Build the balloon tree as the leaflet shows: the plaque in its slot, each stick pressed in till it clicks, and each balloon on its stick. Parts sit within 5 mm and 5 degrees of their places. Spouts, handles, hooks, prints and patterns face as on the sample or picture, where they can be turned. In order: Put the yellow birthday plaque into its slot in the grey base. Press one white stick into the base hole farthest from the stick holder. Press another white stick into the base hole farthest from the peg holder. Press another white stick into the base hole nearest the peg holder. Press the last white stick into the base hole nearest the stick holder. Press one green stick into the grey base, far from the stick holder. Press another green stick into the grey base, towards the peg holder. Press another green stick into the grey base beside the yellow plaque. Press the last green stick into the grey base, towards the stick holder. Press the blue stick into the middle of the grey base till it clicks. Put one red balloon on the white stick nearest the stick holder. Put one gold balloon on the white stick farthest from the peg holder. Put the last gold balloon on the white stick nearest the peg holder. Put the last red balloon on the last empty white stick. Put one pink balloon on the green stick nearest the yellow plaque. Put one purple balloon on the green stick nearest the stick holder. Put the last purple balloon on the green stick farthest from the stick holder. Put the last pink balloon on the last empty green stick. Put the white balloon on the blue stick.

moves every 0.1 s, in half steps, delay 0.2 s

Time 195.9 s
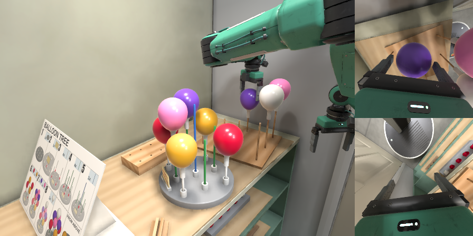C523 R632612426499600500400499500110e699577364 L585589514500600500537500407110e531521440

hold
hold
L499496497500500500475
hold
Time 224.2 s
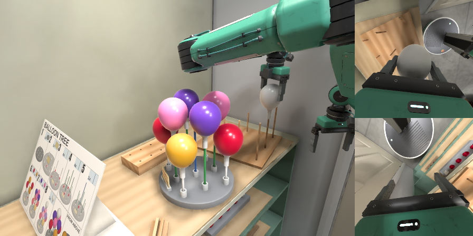C523 R632612426500600500400500500110e699577364 L593572472500600499537499407083e511519428

L482440487500500500497
L468438479500500500496
L455440470
L440444461
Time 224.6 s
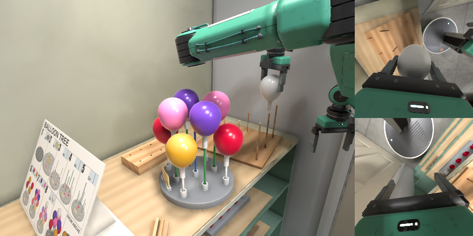C523 R632612426499600500400499500110e699577364 L589558469500600500537500407081e507513426

L429446455
L424448452
L422448451
L422450451e438444419
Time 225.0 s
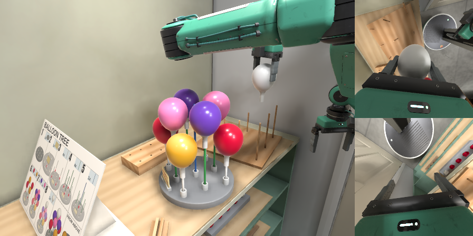C523 R632612426499600500400499500110e699577364 L576548461500600500537500407080e495506414

L424450452e443438414
Re497504501 L424448452e451458412
L424450452
L422450451
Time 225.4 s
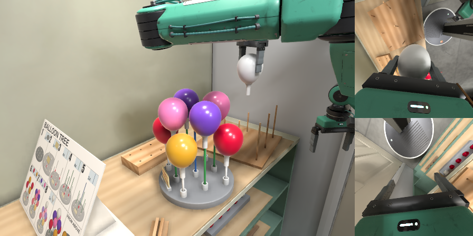C523 R632612426500600500400500500110e699576364 L556536450500600500536500407080e483496395

L424448452
L422456451
L422464451500500500500
L422478451
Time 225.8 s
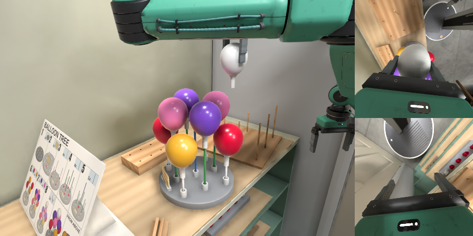C523 R632612426500600500400500500110e698577364 L541526440500600500536500407080e476492374

L425494450
L427516454e496508403
L434530458e501508410
L446536465e507510428
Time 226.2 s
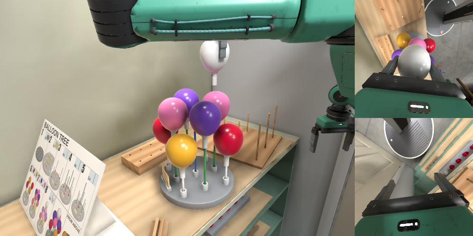C523 R632612426500600500400500500110e698577364 L523524430501600500536500407080e473493352

L460534473
L477524484
L489516491
L498508496
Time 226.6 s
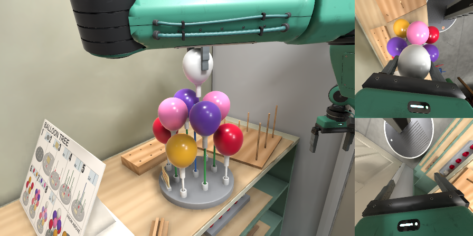C523 R632612426500600500400500500110e698577364 L511531423500600500537500407080e474495339

L501502498
hold
hold
hold
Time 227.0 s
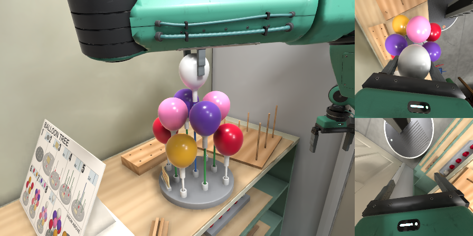C523 R632612426500600500400500500110e698577364 L510533422500600500536500407080e475495338

hold
hold
L504498500
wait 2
L505496499
hold
L504498500
L503504499497500501500
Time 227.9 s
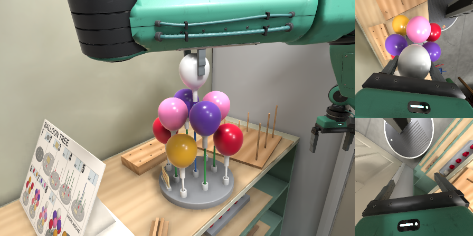C523 R632612426500600500400500500110e698577364 L510533422500600500536500407080e475495338

L501508498
L501508498499500502500
L502508497499500502500
L504506498
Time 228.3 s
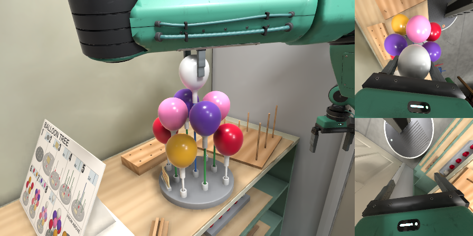C523 R632612426500600500400500500110e698577364 L510535422500600499536499407080e474496339

L504506498
L503506499
L503508499
L503510499
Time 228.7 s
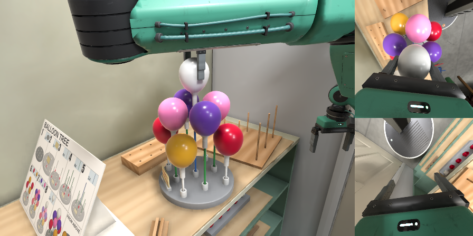C523 R632612426500600500400500500110e698577364 L510537422499600498537499407081e475496338

L505510499
L505510499
L503510499500500500497
L503510499
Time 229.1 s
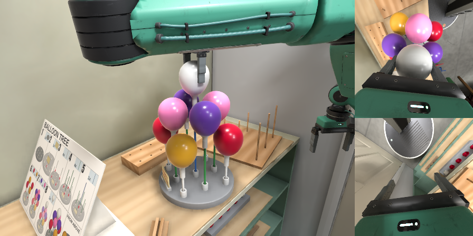C523 R632612426500600500400500500110e698577364 L510539422499600498537499407087e475497338

L503508499500500500497
L504508498
L505510499500500500497
L504510500
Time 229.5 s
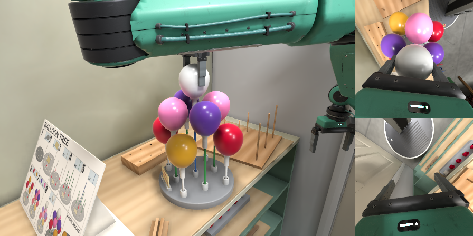C523 R632612426500600500400500500110e698577364 L510542422499600498537499407092e475498338

L503510499
L504514498500500500508
L503498499
L502498501498500499508
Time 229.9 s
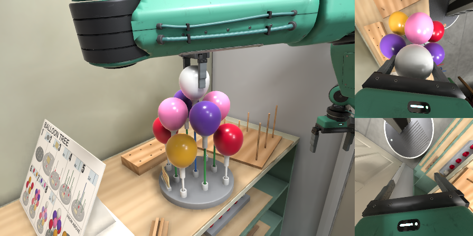C523 R632612426499600500400499500110e698577364 L510542422499600499537499407094e475498337

L502498501500500500508
hold
hold
L505498499500500500500
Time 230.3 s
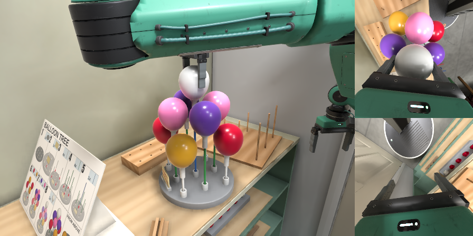C523 R632612426500600500400500500110e698577364 L510542422499600498537499407095e475498338

L503498499500500500516
L503498499
hold
hold
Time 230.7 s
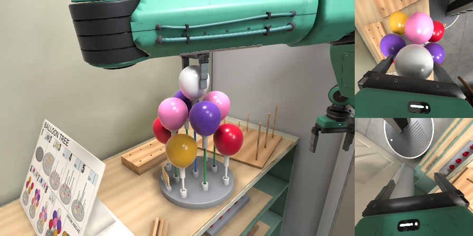C523 R632612426500600500400500500110e698577364 L510542422499600498537499407110e475498338

L505494499
L504486500
L503476499
L505460496
L506442490
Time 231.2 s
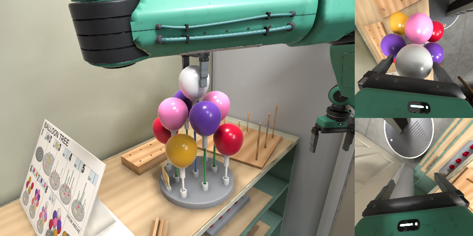C523 R632612426500600500400500500110e698577364 L510540422499600499536499407110e475497338

L510428483
L513424469
L518430453
L523444439
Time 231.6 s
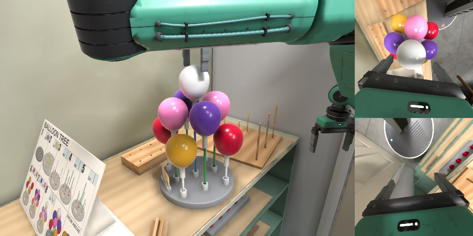C523 R632612426500600500400500500110e699577364 L511525418499600499537499407110e475494337

L526466430
L527484428
L524498438
L518508453
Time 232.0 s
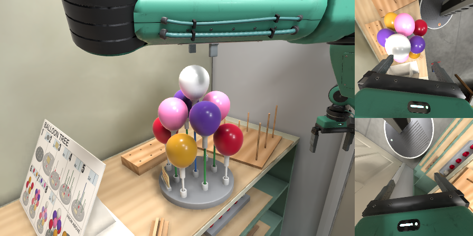C523 R632612426500600500400500500110e698577364 L516517401499600499537500407110e477491325

L512510470
L510508483
hold
hold
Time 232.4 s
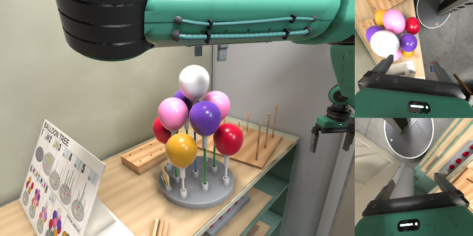C523 R632612426500600500400500500110e698577364 L518519396499600499536499407110e480492317

hold
L503498499
hold
hold
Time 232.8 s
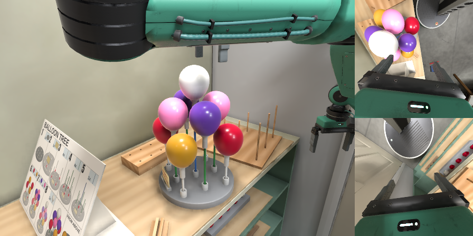C523 R632612426500600500400500500110e698577364 L518520396499600498536499407110e480492317

hold
hold
hold
hold
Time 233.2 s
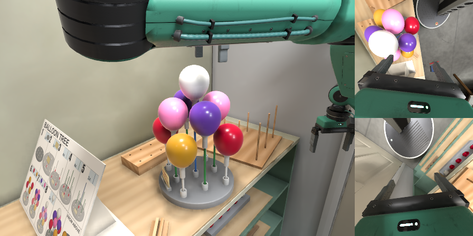C523 R632612426500600500400500500110e698577364 L518520396499600498537499407110e480492317

hold
hold
hold
hold
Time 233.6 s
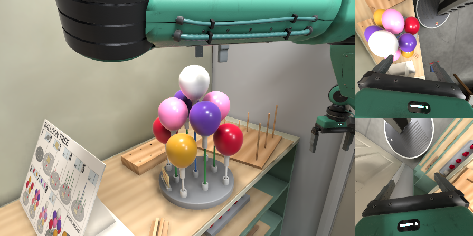C523 R632612426500600500400500500110e698577364 L518520396499600498537499407110e480492317

done
